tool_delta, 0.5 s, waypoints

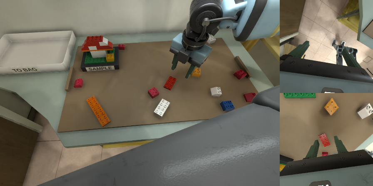R 154 373 332, -1 100 1, 75 1 -67, 50. L -421 314 -6, 0 100 0, 94 0 34, 110. Base. Head -20 58. Camera 450, 0 85 53, 100 0 0

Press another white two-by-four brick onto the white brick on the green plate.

R357526515499499483500 L500500500 B500500500
